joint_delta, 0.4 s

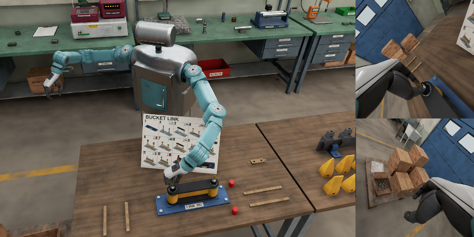R joints 63 70 -36 105 63 -82 33, 522 -423 272, 0 0 -100, 99 -14 0, 26, tips 15 19 124, 15 75 125, 6 44 74. L joints 76 54 -58 49 103 -73 -61, 584 449 159, 0 0 -100, -66 75 0, 1, tips 18 -35 124, 17 -57 125, 6 -44 67. Torso joints 308. Base. Camera 1197 863 1118, -66 -42 -62, -55 83 2

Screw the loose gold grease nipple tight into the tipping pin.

R500499500500500500500501t500500500i500500500m500500500 L501497499496499496497499t499487496i502515494m500499495 B500500500
